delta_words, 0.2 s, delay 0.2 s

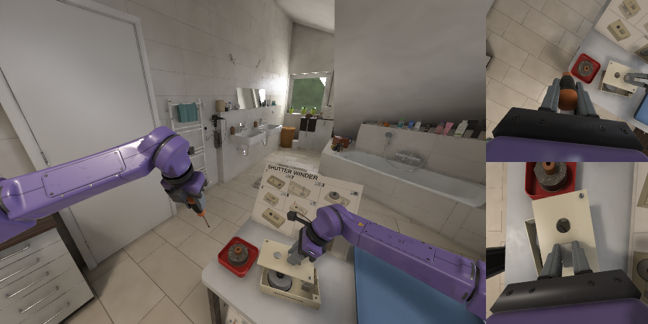R 169 507 390, -40 90 16, 36 -1 93, 23. L -138 293 395, 9 92 38, 97 0 -23, 29. Base. Camera 590, 0 38 93, 100 0 0

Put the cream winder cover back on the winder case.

R right 5 down 8 near 38 tipnear 1 ccw 4 close 23 L left 1 tipaway 0 close 29 B500500500
